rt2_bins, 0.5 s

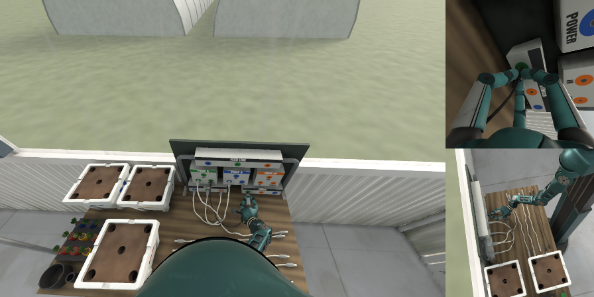R 492 -196 831, 96 -18 -23, 0 -78 63, 6, tips 0 -11 152, 10 6 151, -10 6 152. Base. Camera 106 -8 1694, 67 -7 -74, -10 -100 0

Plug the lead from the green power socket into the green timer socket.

0 138 127 129 128 128 128 163 128 132 123 125 126 120 131 126 120 128 128 128
